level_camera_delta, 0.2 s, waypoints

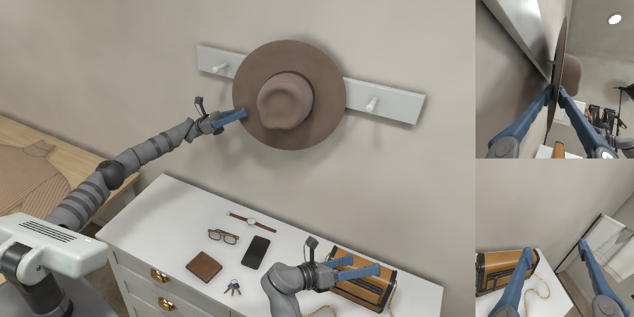R 339 866 601, 94 14 30, 32 -62 -72, 100. L 20 652 1063, 83 -49 -28, -36 -9 -93, 3. Camera 1201, 0 63 78, 100 0 0

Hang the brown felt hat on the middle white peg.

R500500500500500500500 L503511504499500500497
